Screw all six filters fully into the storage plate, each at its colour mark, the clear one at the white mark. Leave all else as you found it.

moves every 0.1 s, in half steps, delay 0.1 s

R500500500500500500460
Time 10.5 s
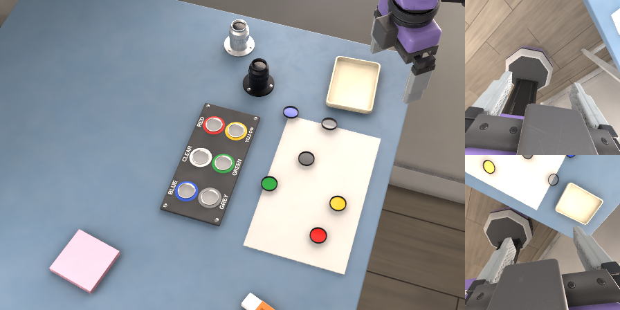C558 R558733434500600500463500593094e634663401 L582731346500600500462500593094e640686286

R497504495499502503460 L504500494
R491512485497506508460 L511500486
R479524465496510515486 L521500475
R469538448493516523500 L531498461
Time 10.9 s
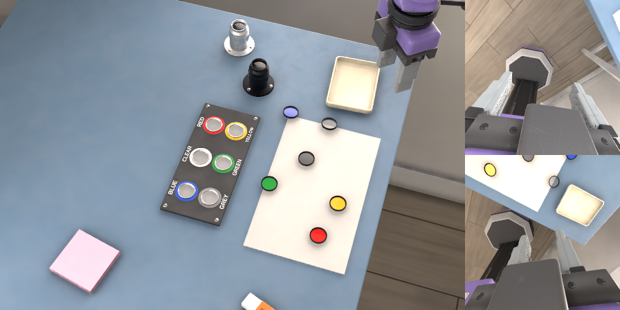C558 R557734433498600499464500593040e634663401 L583732345500600500462500593094e640686285

R457550432489520529500 L533500458
R450558422490524536500 L529500462
R447564414490526540500e511514453 L519500475
R446568413491526542500e512512459
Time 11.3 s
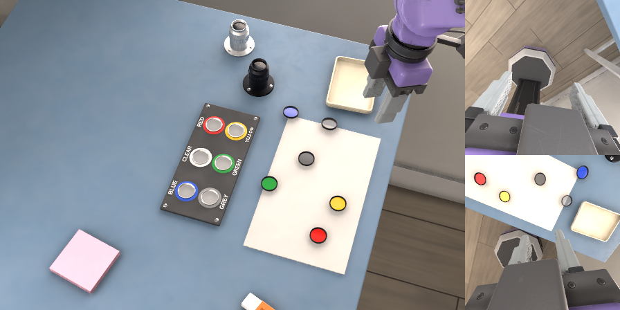C558 R550742422482598495475500597040e635664397 L588732339500600500462500593094e644686278

R445572411493526543500e508510470
R446572413493526543500e502504486
R451570419494526540500e493504494
R457564427496522535500e484504499
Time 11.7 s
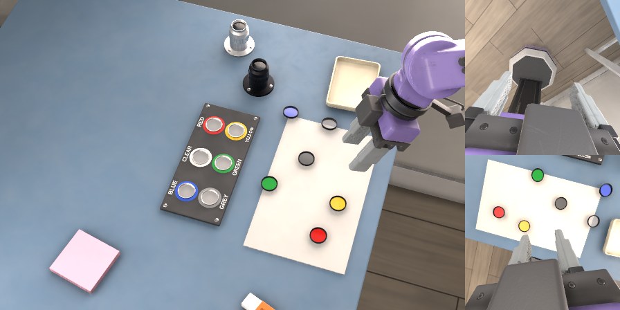C558 R542754408459591496489499599040e637666391 L589731338500600500462500593094e645686276

R466554441498518529500e479504499
R475542456499512522500e479504499
R486530474e484504499
R493516485499504507500
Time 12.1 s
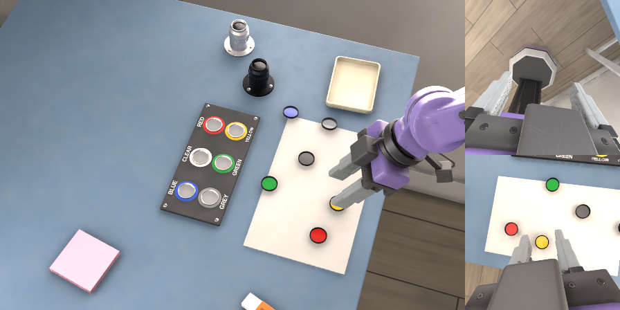C558 R536762399446584500499499600040e634667390 L589731338500600500462500593094e645686276

hold
hold
hold
R500510500
R500520500
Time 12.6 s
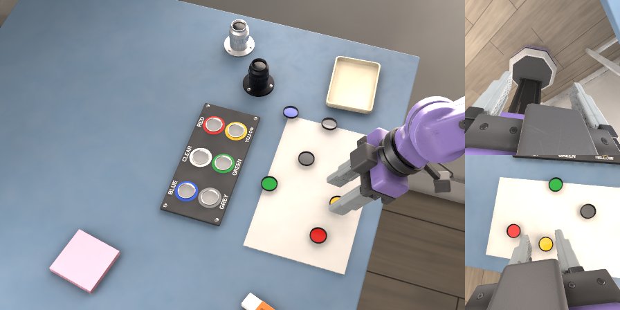C558 R536764398444583500500500600040e633667390 L589731338500600500462500593094e645686276

R500526500
R500524500
R500516500
R500510500 L502500499
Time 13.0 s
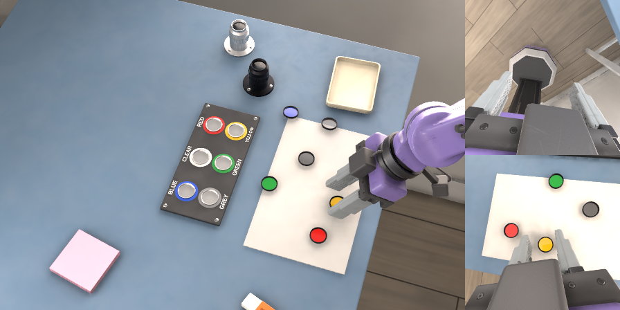C558 R535767398444583500500500600040e630667391 L589731338500600500462500593094e645686276

hold
hold
hold
R500500500500500500482
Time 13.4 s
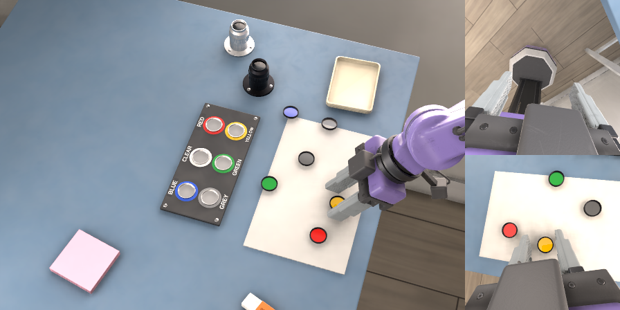C558 R535768398444583500500500600040e629667392 L589732338500600500462500593094e645686276

hold
hold
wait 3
R494488505
R486474513
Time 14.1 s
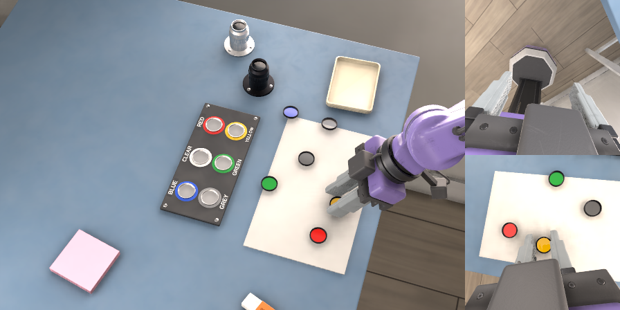C558 R535768398444583500500500600026e629667392 L589731338500600500462500593094e645686276

R468464530500502500500
R447462547500504500500
R423468567500506500500
R407476581500508500500
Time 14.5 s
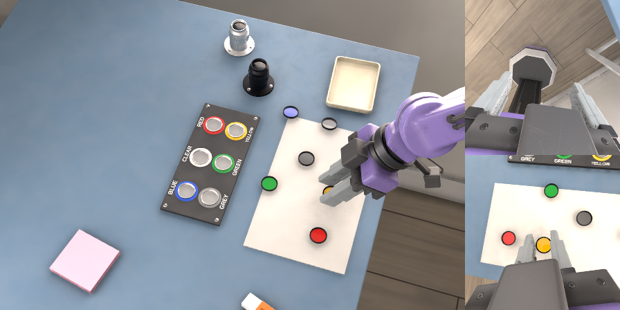C558 R531764401444583500501500600026e628667392 L589731338500600500462500593094e645686276

R400486589501508502500
R397494592501508502500
R397500592501508502500
R399504591501508502500e410544540
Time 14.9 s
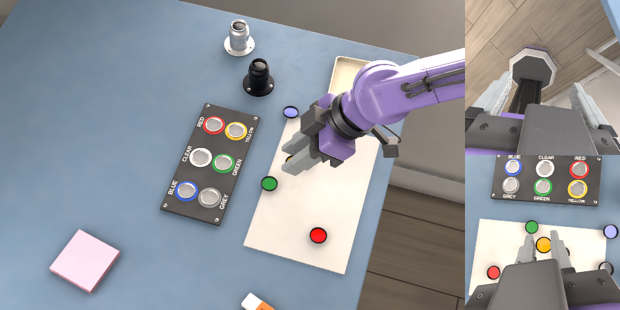C558 R516761414445583502505500600026e616670397 L589732338500600500462500593094e645686276

R407510585501508502500e418546536
R417512574e427546534
R436516556501504502500
R457516540
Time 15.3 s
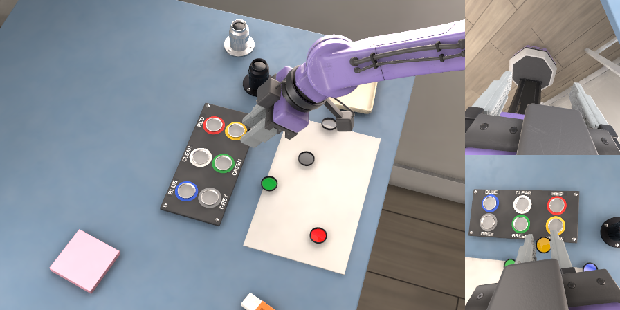C558 R501762428445583505509500600026e602677404 L589732338500600500462500593094e645686276

R475512523
R489506510501502502500
hold
hold
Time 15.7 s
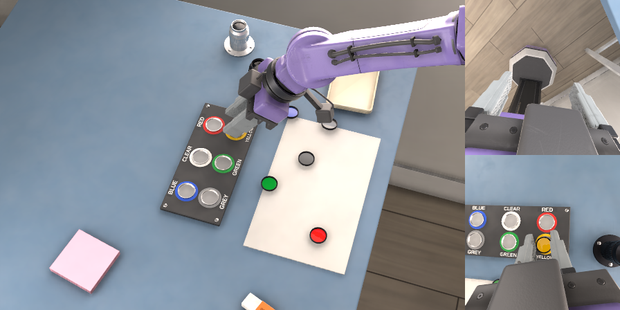C558 R495764433444583505510500600026e597681407 L589732338500600500462500593094e645686276

R500498500
hold
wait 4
R500506500
R502512499
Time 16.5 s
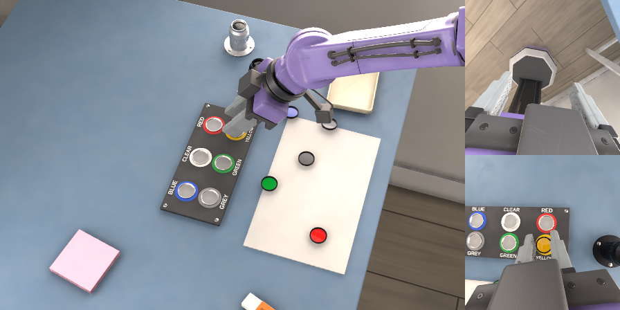C558 R495764433444583506510500599026e597681406 L589732338500600500462500593094e645686276

R502516499
R502514499
R500510500
R500508500
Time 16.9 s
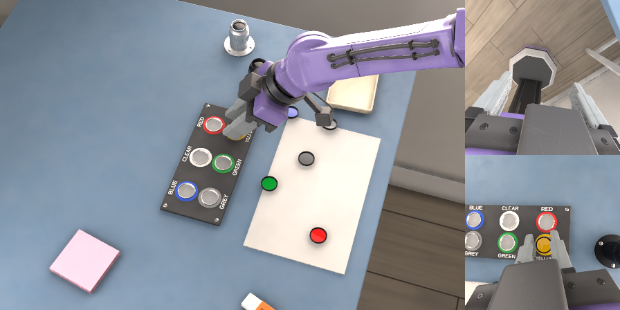C558 R495766433444583506510500599026e597682407 L589732338500600500462500593094e645686276

hold
hold
hold
R499502498497514499500
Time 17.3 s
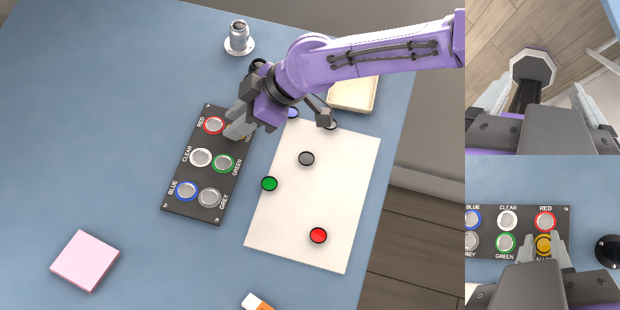C558 R495767433444583506510499599026e596682407 L589731338500600500462500593094e645686276

R500502500497530499500
R502502504499556498500
R502502504500578500500
R503502505500600500500
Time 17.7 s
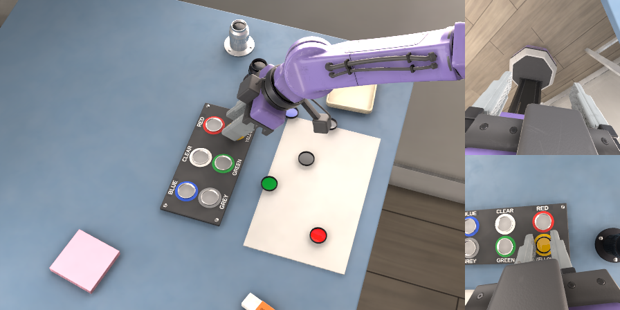C558 R495767434446583513524500597026e596685400 L589731338500600500462500593094e645686276

R504502505501616502500
R506500504501620502500
R507500501502614504500
R507500501502594504500
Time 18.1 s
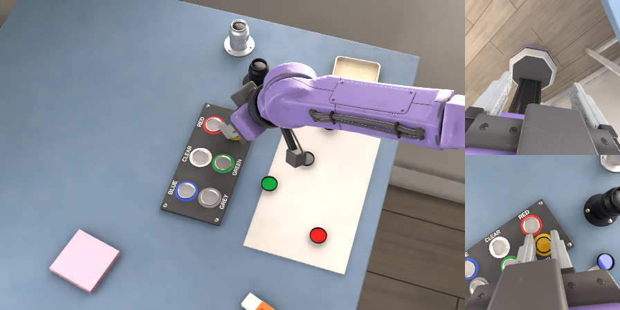C558 R496767435464584540573499568026e592701383 L589732338500600500462500593094e645686276

R504500500504570503500
R504500500502546504500
R502498499501526502510
R502498499501512502509
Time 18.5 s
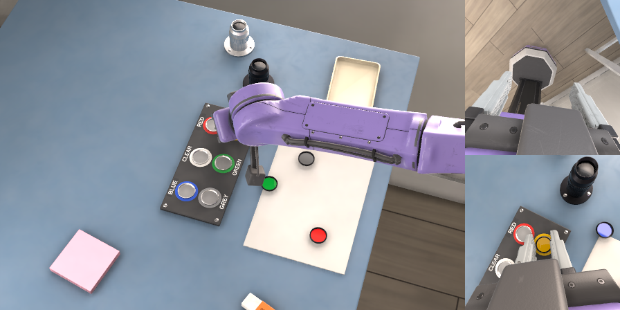C558 R497767435484583553596499530026e586711385 L589732338500600500462500593094e645686276

hold
hold
hold
R500490500
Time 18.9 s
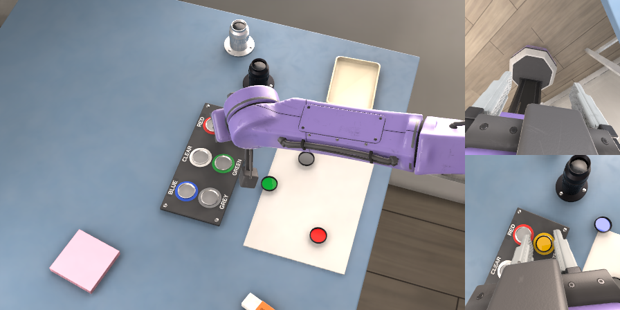C558 R497767435486583554597500525035e585712385 L589731338500600500462500593094e645686276

R498480501500494500500
R492478502498466501500e517478483
R484484503498432501500
R477492502500406500500
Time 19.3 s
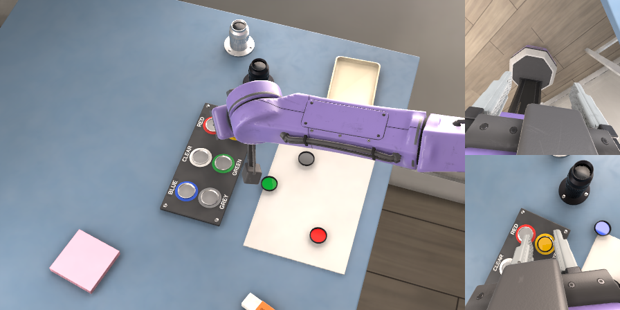C558 R496765435482583552594500533035e586710385 L589732338500600500462500593094e645686276

R476498500501394502465
R476500500503388501500
R478504501503392501500
R486508498503412501500
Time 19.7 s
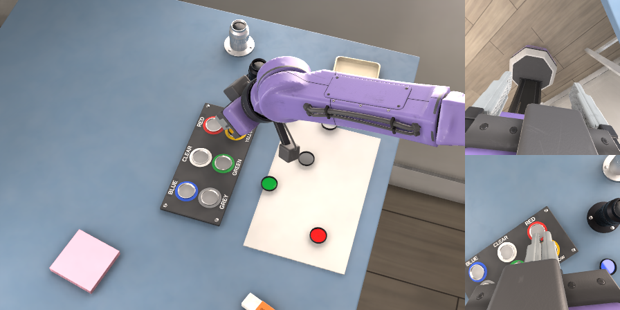C558 R492764435456583534561500579000e591700385 L589732338500600500462500593094e645686276

R491512495501438502500
R501512497500464500500
R509510505
R517506517
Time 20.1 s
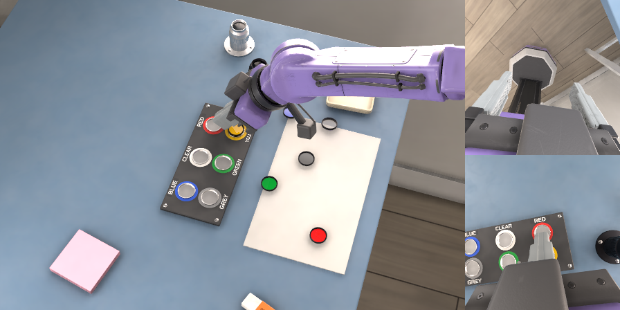C558 R491766435447583518531500595000e593690397 L589732338500600500462500593094e645686276

R522504523
R531504519
R537504509e518480496
R543506493
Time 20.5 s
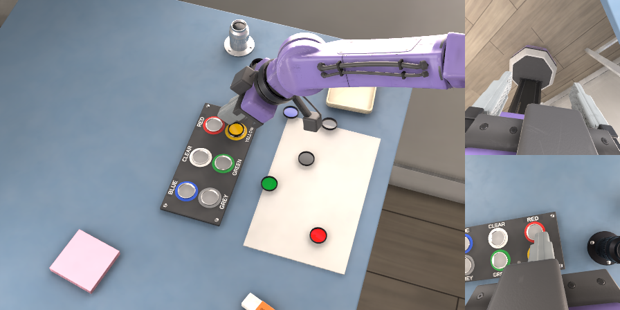C558 R493766439446582517530500595000e594687400 L589732338500600500462500593094e645686276

R539506480
R523506469
R507506468
R496506469
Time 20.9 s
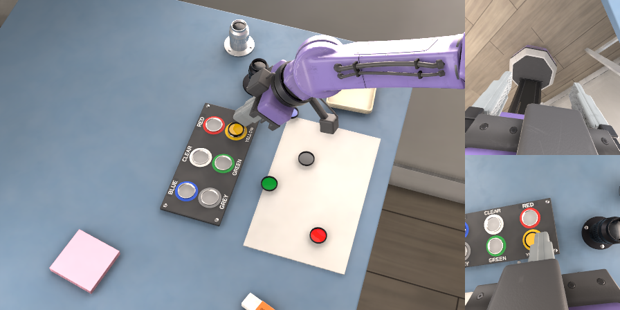C558 R499767436446583517530500595000e597684398 L589731338500600500462500593094e645686276

R492506473 L498500501500502500500
R492506477
R492506482 L498500501
R494504487 L498500501500500500500
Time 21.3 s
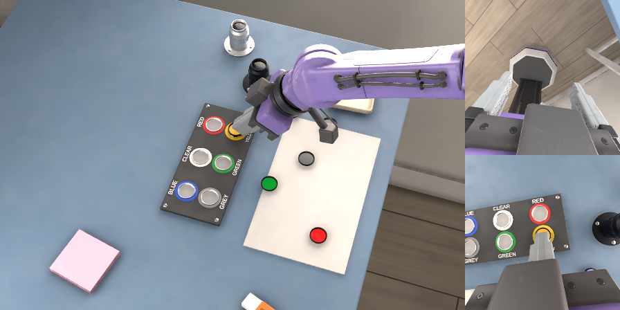C558 R499767432447583517530500595000e598684395 L589731338500600500463500593094e645686276

R494504492
hold
hold
R497504499
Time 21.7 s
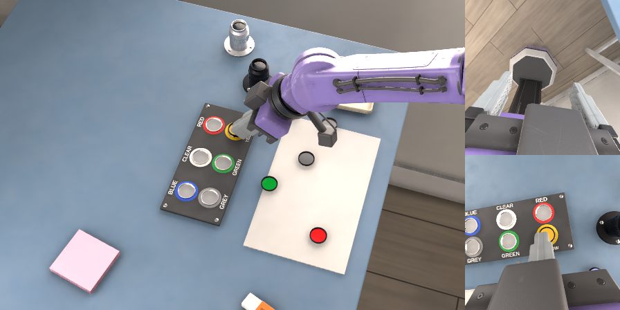C558 R498767431447583517530500595000e598685394 L589731338500600500463500593094e645686276

hold
hold
R496504495
R492504488
R482502484
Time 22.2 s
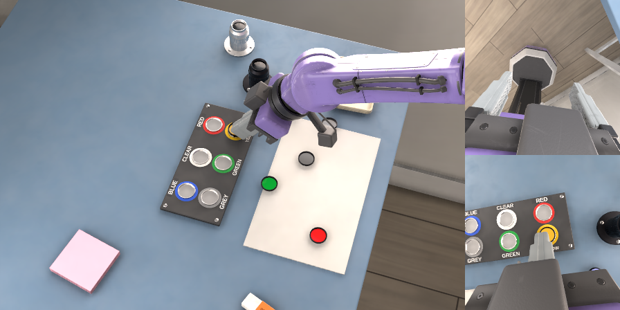C558 R498767431447583517530500595000e598685394 L589731338500600500463500593094e645686276

R471502485
R463502495
R459504510
R470504525
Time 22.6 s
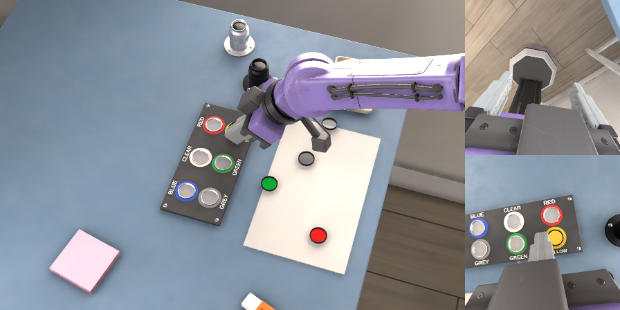C558 R495767428447583517530500595000e596687393 L589731338500600500463500593094e645686276

R484502536
R501502544
R511502548
R525502544
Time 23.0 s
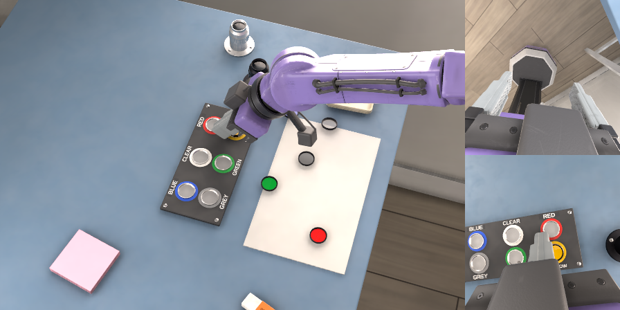C558 R490767432446583516530500596000e593689396 L589732338500600500463500593094e645686276

R534502535
R541502516
R548504500
R543504478e524484480
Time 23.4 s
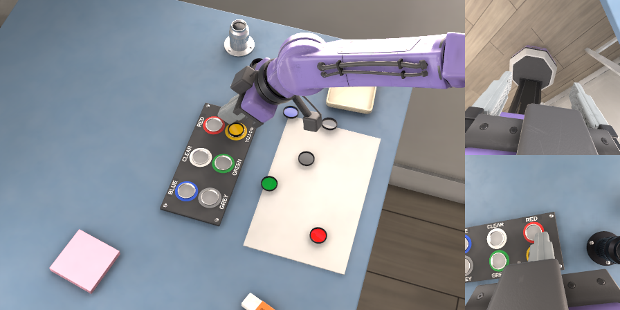C558 R493767439446582517530500595000e594686400 L589732338500600500463500593094e645686276

R527504463 L501500497
R505504454
R492504451
R481506454
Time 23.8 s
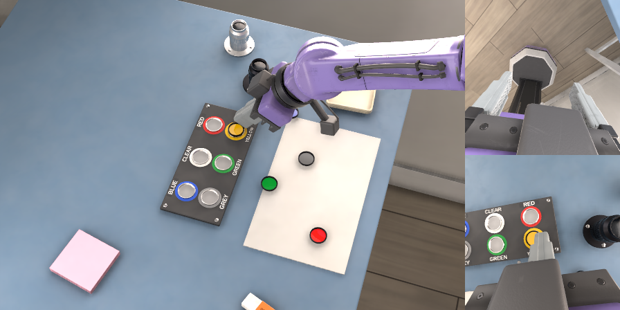C558 R499767435447583517530500595000e598684397 L589731338500600500463500593094e645686276

R476504463
R469502477
R462502494
R463502511
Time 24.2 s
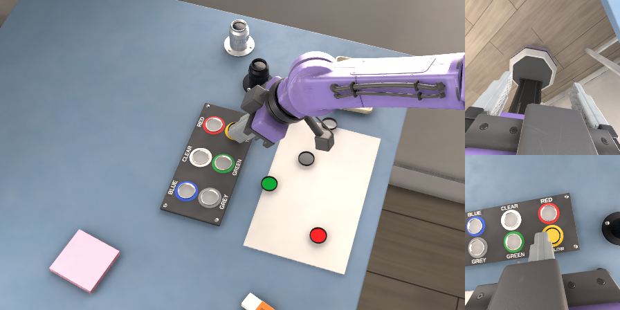C558 R496767428447583517530500595000e597687392 L589731338500600500463500593094e645686276

R470502525
R486500535
R500500542
R510500544
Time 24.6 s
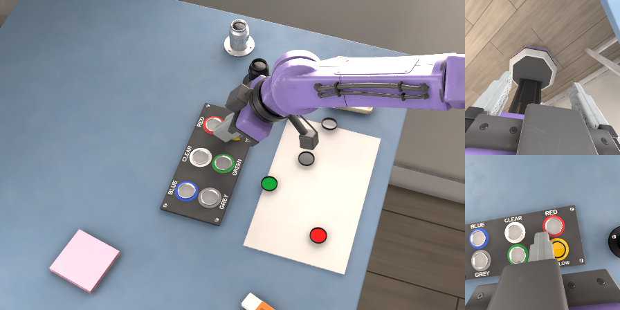C558 R491767430447583516530500595000e593690395 L589732338500600500463500593094e645686276

R518500543
R517496532 L502498499
R515490522
R522486510
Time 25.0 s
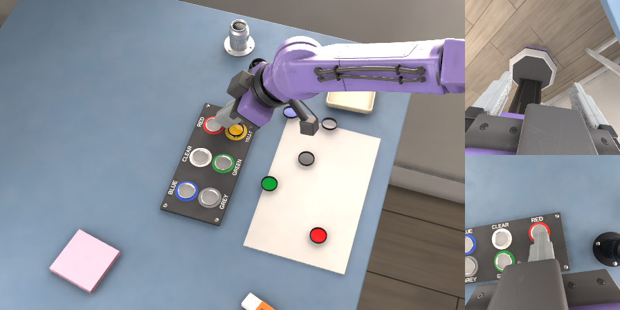C558 R492767437446583517530500595000e593688399 L589732338500600500463500593094e645686276

R532488498 L502500499
R541496488500500500500
R539502480
R528506476 L500500500
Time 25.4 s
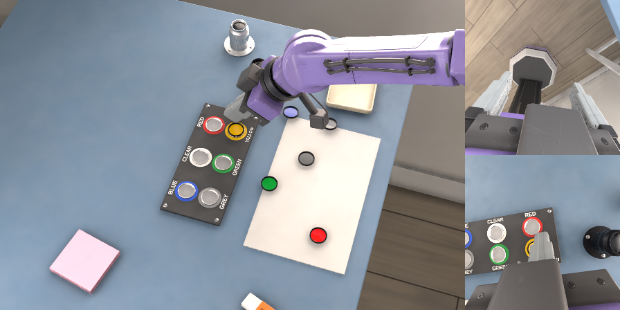C558 R496765438447583517530500595000e596685399 L589731338500600500463500593094e645686276

R512510474
R501512478e499508478
R493512479
R492508482
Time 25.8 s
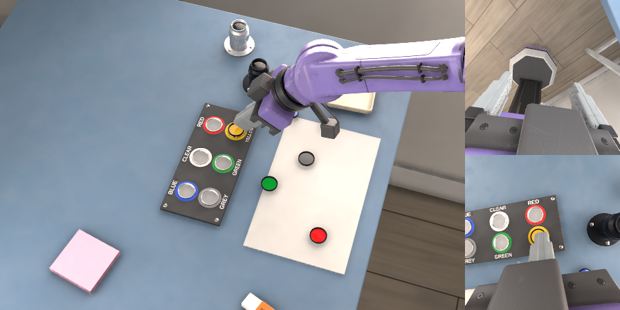C558 R499767434447583517530500595000e598684396 L589731338500600500463500593094e645686276

R492504482
hold
R493504490
hold
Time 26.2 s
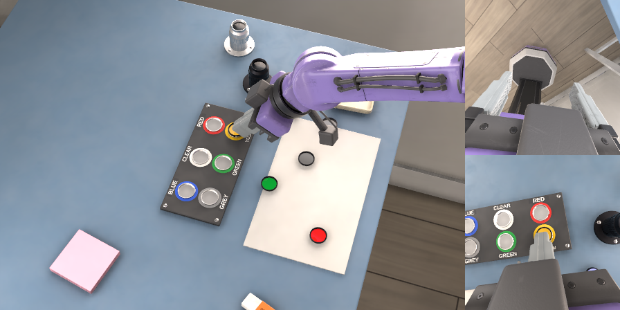C558 R499767432447583517530500595000e598685394 L589731338500600500463500593094e645686276

hold
hold
hold
R497492495
R501480488
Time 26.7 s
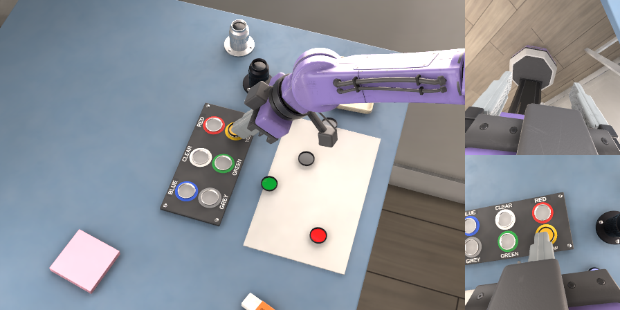C558 R498767431447583517530500595000e598685393 L589731338500600500463500593094e645686276

R510466469498496501500
R525460449500492500540
R537464423500488500500
R544478409500486500500 L502500499
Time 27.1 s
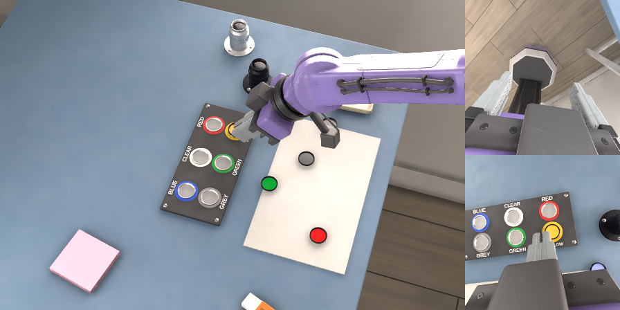C558 R499763427446583516528500596019e601683391 L589732338500600500463500593094e645686276

R543494407500486500500
R538506416500488500500e543480482 L499500498
R530514437e529484495
R520516458500494500500
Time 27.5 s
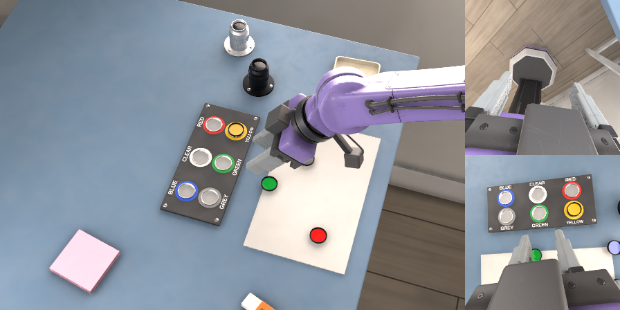C558 R506761413445583512521500598040e609679386 L589732338500600500463500593094e645686276

R511514475
hold
L500500500
hold
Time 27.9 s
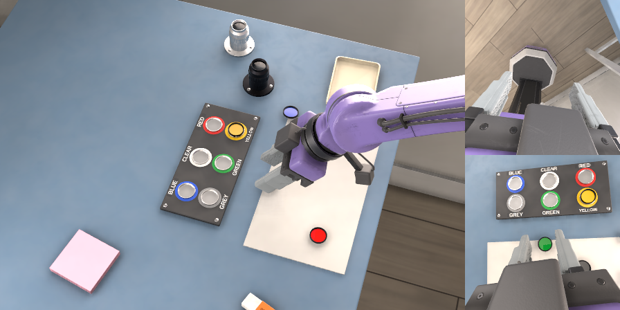C558 R509763407445583511519500598040e611678386 L589731338500600500463500593094e645686276

hold
R501510502
R498520501
R498528501
R498526501
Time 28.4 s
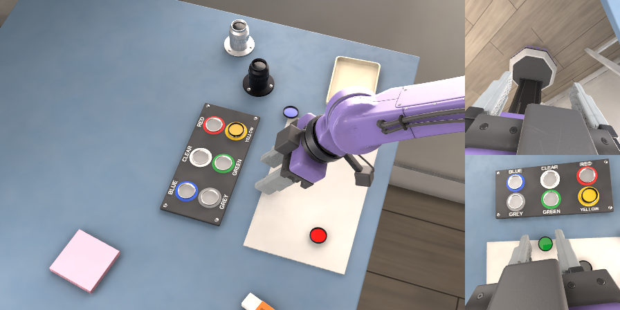C558 R509764407445583511519500598040e611678386 L589731338500600500463500593094e645686276

R500518500
R500512500
hold
hold
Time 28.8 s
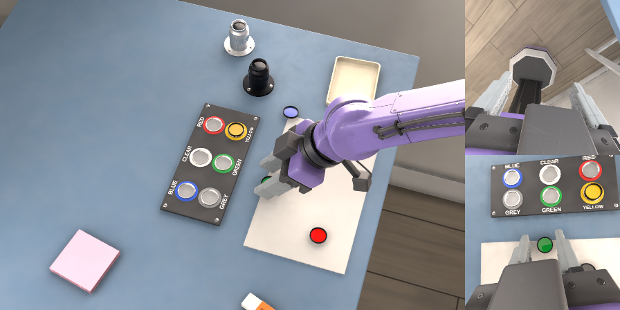C558 R508768407445583511519500598040e609679387 L589731338500600500463500593094e645686276

R500500500
R500500500499500498482
hold
hold
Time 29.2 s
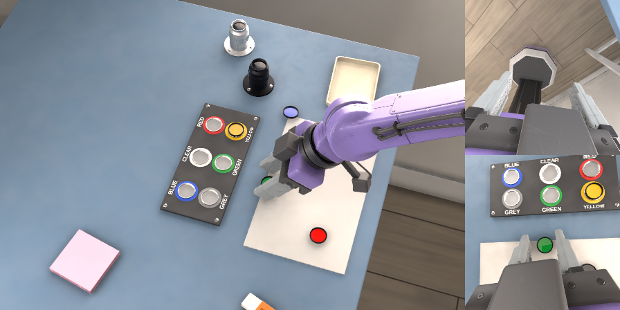C558 R508768407445583510519500598035e609679387 L589731338500600500463500593094e645686276

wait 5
R502500499
hold
hold
hold
R498490501
R493478503501498502500
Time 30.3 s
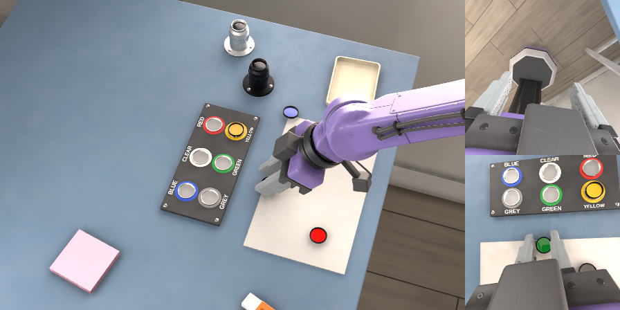C558 R509768407446583510519500598026e609679387 L589731338500600500463500593094e645686276

R479464512501496502500
R463458520500494500500
R441464530500490500500
R427476536500488500500
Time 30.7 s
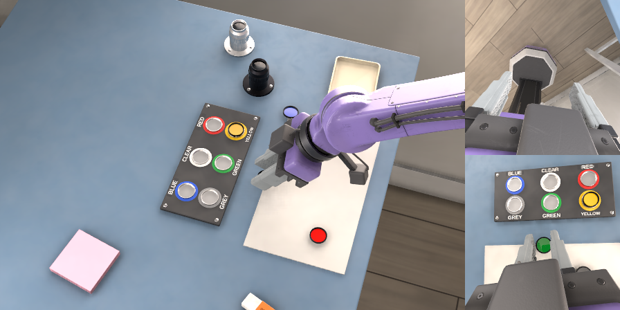C558 R506764409445583510517500599026e609679388 L589731338500600500463500593094e645686276

R424494540500488500500
R431506537499490503500
R449516528499492503500
R465518519
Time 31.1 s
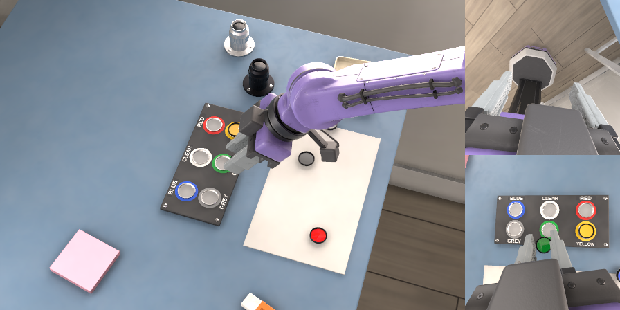C558 R494762414445583506511500599026e600682396 L589731338500600500463500593094e645686276

hold
R491506504500498500500
hold
hold
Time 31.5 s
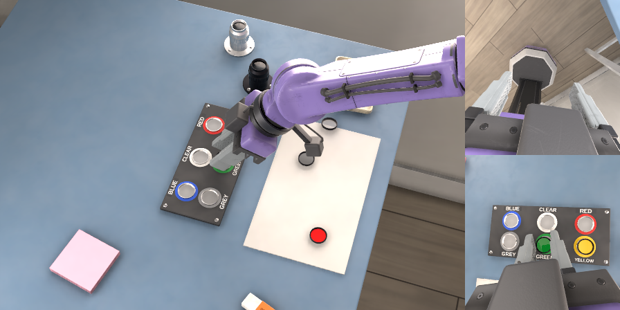C558 R490764417444583504508500600026e596684400 L589731338500600500463500593094e645686276

hold
R502508499
R502514499
R502516499
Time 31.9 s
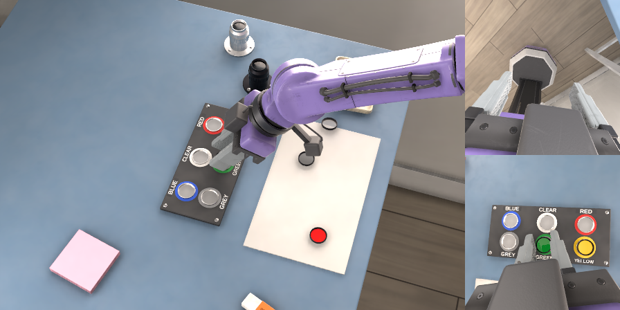C558 R490765417445583504508500600026e596685400 L589731338500600500463500593094e645686276

R500514500
R500510500
R500508500
R501504497
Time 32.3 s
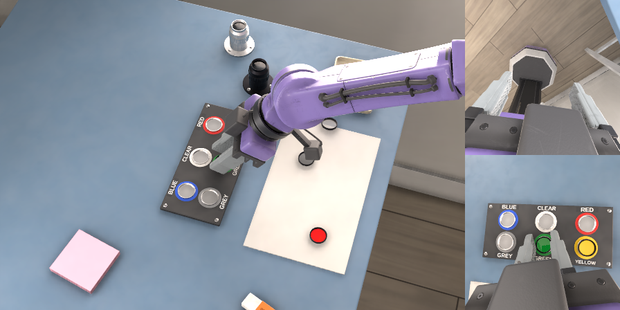C558 R490767417444583505508500600026e595685400 L589731338500600500463500593094e645686276

hold
R501504497500500500500
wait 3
R501504497499514498500
R502504499499530498500
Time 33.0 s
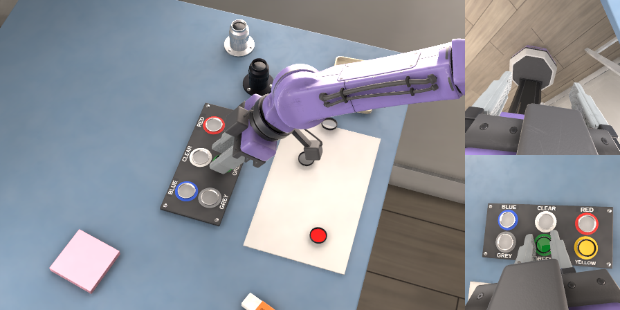C558 R490767417444583505509500600026e595685400 L589731338500600500463500593094e645686276

R502504504499556498500
R502504504499578498500
R504504505500600500500
R506502504501616502500
